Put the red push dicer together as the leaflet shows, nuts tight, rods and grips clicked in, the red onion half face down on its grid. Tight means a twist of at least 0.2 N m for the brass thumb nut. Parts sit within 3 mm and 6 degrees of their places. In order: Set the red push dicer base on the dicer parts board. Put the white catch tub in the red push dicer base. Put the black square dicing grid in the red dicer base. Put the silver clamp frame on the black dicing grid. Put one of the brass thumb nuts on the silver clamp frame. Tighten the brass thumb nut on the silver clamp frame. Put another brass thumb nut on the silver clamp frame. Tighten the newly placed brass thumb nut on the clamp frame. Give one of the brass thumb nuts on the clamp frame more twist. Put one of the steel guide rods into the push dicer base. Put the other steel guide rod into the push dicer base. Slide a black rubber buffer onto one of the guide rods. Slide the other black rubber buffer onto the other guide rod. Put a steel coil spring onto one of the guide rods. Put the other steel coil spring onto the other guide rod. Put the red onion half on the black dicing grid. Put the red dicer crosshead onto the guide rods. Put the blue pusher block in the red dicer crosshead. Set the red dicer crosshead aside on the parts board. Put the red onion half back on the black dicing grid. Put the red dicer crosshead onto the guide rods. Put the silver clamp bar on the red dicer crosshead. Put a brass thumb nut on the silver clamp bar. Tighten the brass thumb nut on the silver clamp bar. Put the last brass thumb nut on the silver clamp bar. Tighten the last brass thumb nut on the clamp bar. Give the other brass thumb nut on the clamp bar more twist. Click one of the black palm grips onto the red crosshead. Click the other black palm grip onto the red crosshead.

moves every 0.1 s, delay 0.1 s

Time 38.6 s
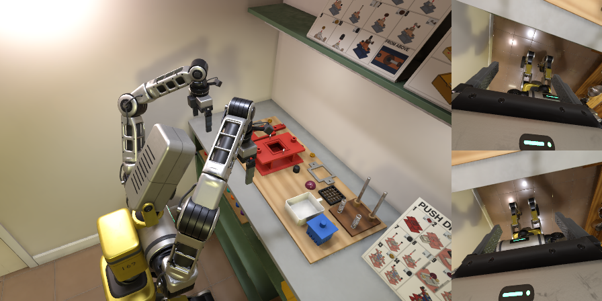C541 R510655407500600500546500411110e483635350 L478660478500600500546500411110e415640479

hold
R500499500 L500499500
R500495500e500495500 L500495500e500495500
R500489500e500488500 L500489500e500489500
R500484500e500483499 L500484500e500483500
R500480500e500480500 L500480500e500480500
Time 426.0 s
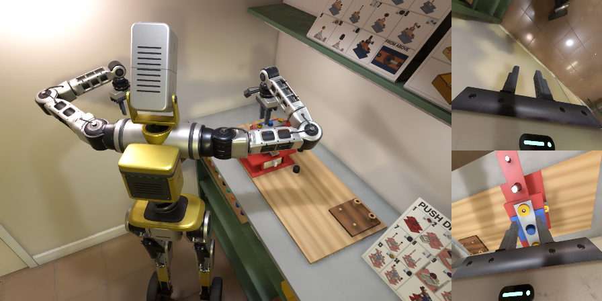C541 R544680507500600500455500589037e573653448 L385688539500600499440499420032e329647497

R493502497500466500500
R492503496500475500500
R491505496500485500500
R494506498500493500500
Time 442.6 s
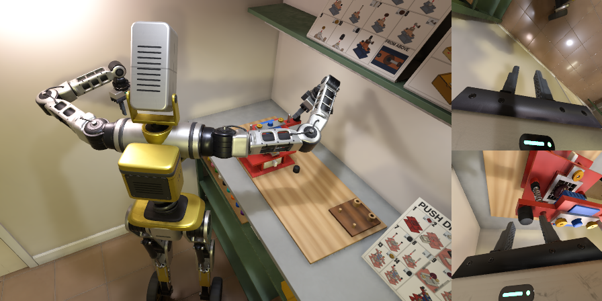C541 R586681525460586531439500420050e573656450 L385688539500600499440499420032e329647497

R513506489499495499500
R519523482498489498500
R524537475497480496500
R525544470497472493500
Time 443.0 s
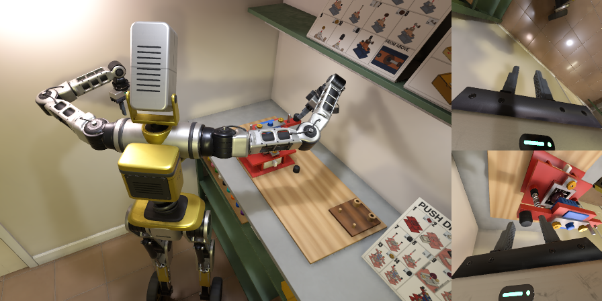C541 R592686519459588524449500414050e573657451 L385688539500600500440499420032e329647497

R518549466498467492500
R508552463498465491500
R495551463499465490500
R484548465500465491500
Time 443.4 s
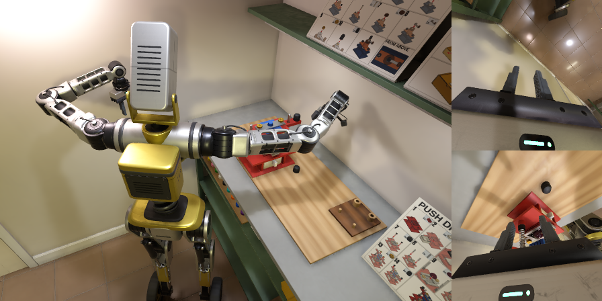C541 R598707504464593502496500400050e573659445 L386688539500600499440499420032e329647497

R478544469501470493500
R478538475502477495500
R484530483501486497500
R491522490501493498500
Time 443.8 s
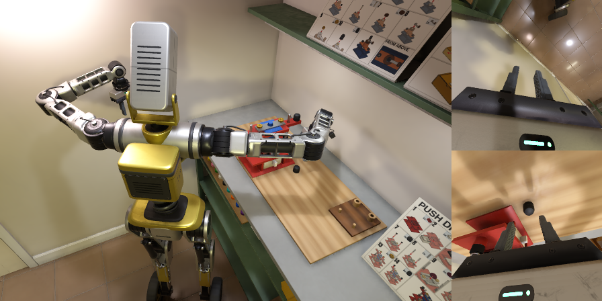C541 R589726492475596490536500407050e574654434 L385688539500600499440499420032e329647497

R496512496
hold
R500500500
hold
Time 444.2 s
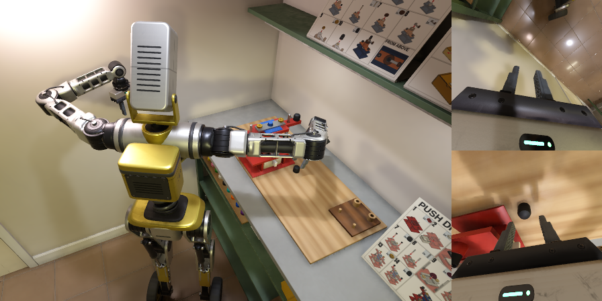C541 R588730490476597490539500408050e574653433 L385688539500600499440499420032e329647497

hold
R499501502
R498503503
R499507502
R500510500
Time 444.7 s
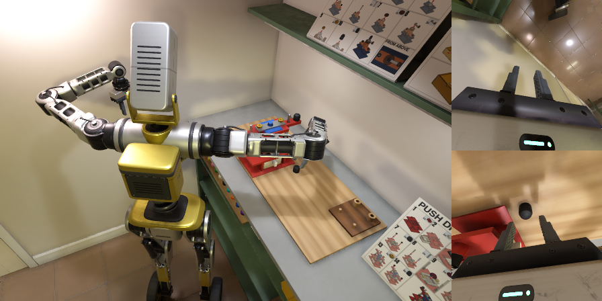C541 R587732491476597490539500408050e574654434 L385688539500600499440499420032e329647497

R500513500
R500515500
R500515500
R500513500
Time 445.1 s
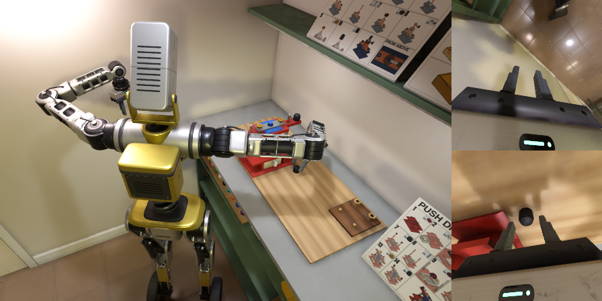C541 R587738491476597490539500408050e574657435 L386688539500600499440499420032e329647497

R500509500
R500506500
hold
R500501500
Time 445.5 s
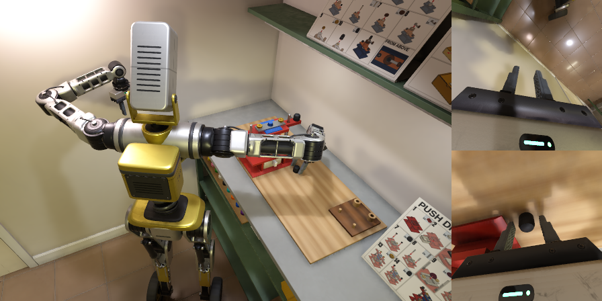C541 R587740491476597490539500408050e574658436 L385688539500600500440499420032e329647497

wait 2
R500500500499500500460
R500500500499500501460
R500500501500500501460
R500500500500500500490
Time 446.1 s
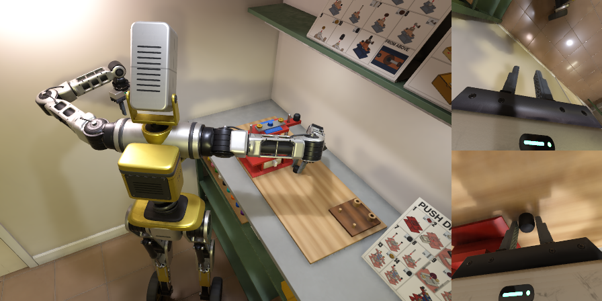C541 R587741491476596489539500408031e574658436 L385688539500600499440499420032e329647497

R500500500500500500490
R500500500500500500490
hold
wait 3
R500486500
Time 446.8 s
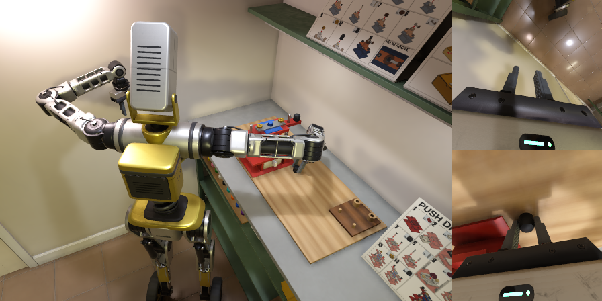C541 R587741491476596489539500408031e574658436 L385688539500600499440499420032e329647497

R500471500
R501456500500497500500
R500447499500495500500
R497441498500493500500
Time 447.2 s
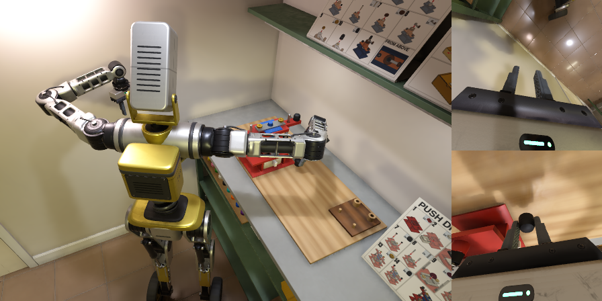C541 R587723491477597489542500409031e573652432 L386688539499600499440499420032e329647497

R491439496500492500500
R479443491500491501500e498489484
R466451486500490501500e496488481
R455462482500489500500
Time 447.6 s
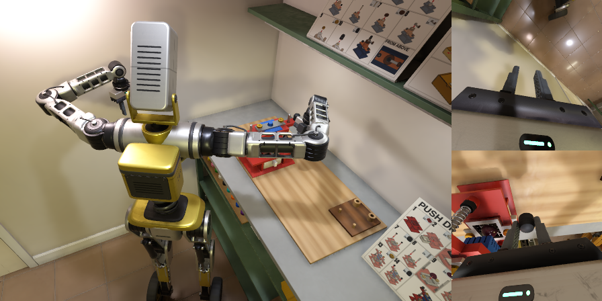C541 R579699487479597487554500416031e572646425 L386688539499600499440499420032e329647497

R447472480499489500500
R441477485499489501500
R439479492499490502500
R440479504500490502500
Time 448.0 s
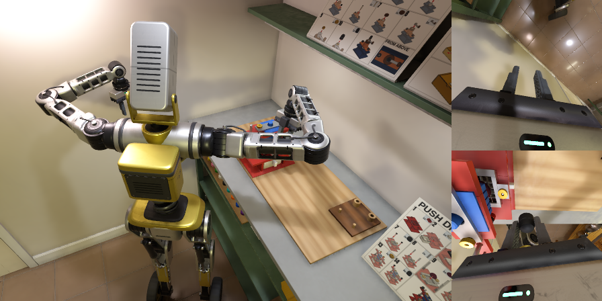C541 R555688481482597483567499426031e570643419 L385688539499600499440499420032e329647497

R443481512500490501500
R457486514499493501500
R472491513499496501500
R479494512500497501500
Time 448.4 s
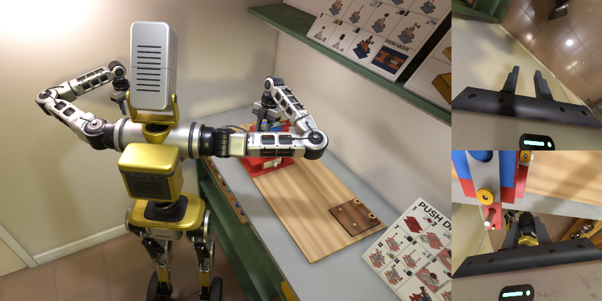C541 R536681486484597480575499433031e574652435 L385688539499600499440499420032e329647497

R480495512500497501500e500509529 Le500500499
R480494512500497501500e499502527 Le500500499
R477495515500497501500e498501531
R471499519500496500500e495505541
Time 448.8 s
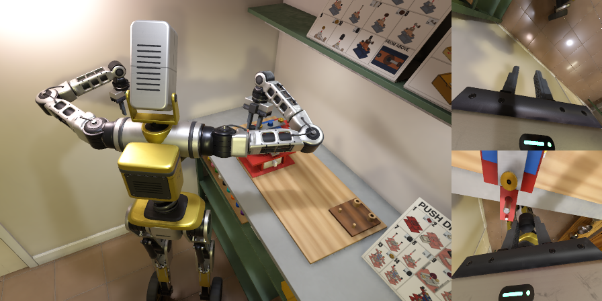C541 R528679492484597480577500437031e573654448 L385688539499600500440499420032e329647497

R472506517500496500500
R483514510
R493514504501499501500
R498508501
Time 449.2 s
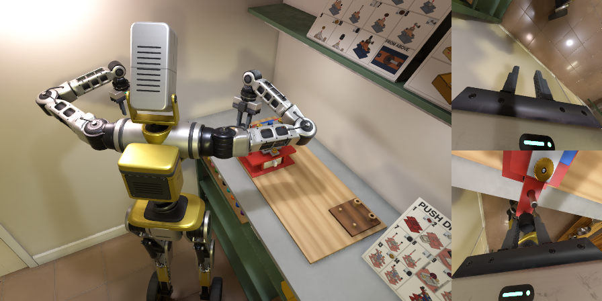C541 R519683497484597479580500440031e572657457 L385688539500600500440499420032e329648497

R500502500500500500500
hold
hold
R500502500
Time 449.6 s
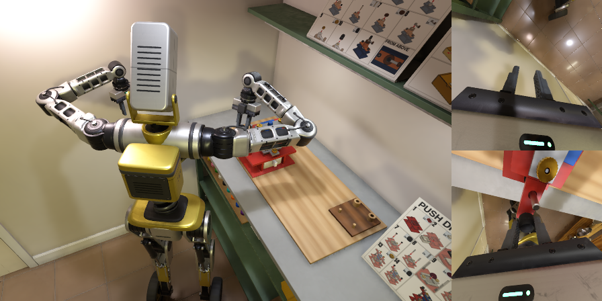C541 R519684497484597479580500440031e572657457 L385688539500600500440499420032e329648497

R499505500
R499507499
R500507500
R500507500
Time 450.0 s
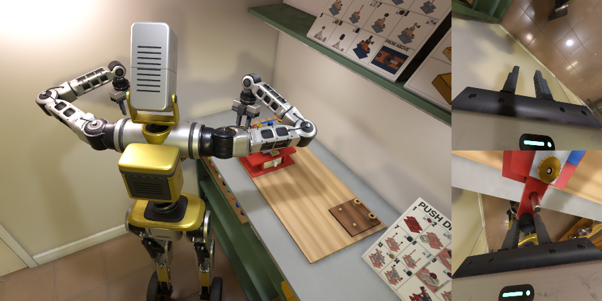C541 R519686496484597479580500440031e572657456 L385688539500600499440499420032e329648497

R500507500
R500506500
R500505500
R500504500
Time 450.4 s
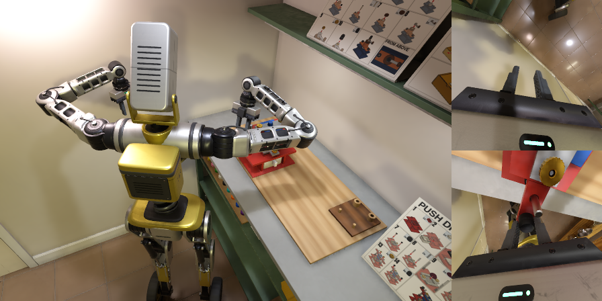C541 R519688496484597479580500440031e572658456 L385688539500600500440499420032e329648497

R501505500
hold
R501504500
R501501500
R500498500
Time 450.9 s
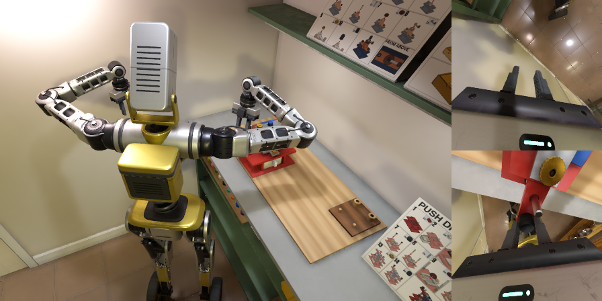C541 R519688496484597479580500440031e572658455 L385688539500600500440499420032e329648497

hold
hold
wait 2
R500500500
hold
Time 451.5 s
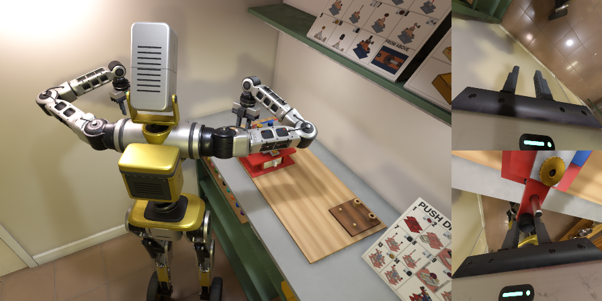C541 R519688496484597479580500440031e572658455 L385688539500600500440499420032e329648497

hold
hold
R500500500500500500515
R500500500500500500511
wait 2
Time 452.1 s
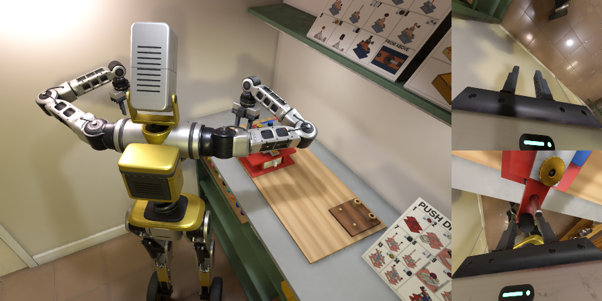C541 R519688496484597479580500440042e572658455 L386688539500600500440499420032e329648497

hold
hold
R500487500
R500474501
R499470503
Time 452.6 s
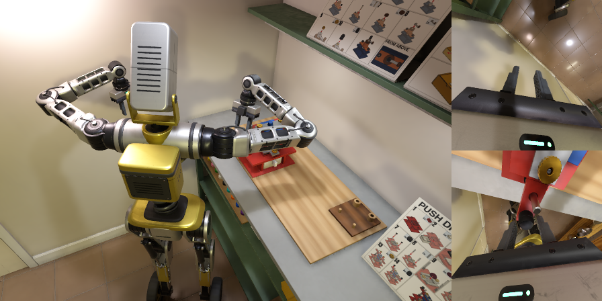C541 R519683496484597479580500440042e571657457 L386688539499600499440499420032e329648497

R498476507500499500500e497488513 Le500501500
R496489517502494498500e495488519
R492502527506488496500e491492524 Le500500500
R490510534510480495500e490491525
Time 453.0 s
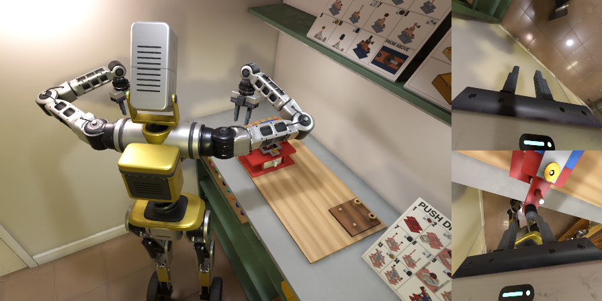C541 R517677503489598482585500448042e569653466 L386688539499600500440499420032e329648497

R491511537513473494500e490487522
R491510537516470495500e492488516
R491509536517469497500e494495511
R490509535517469498500
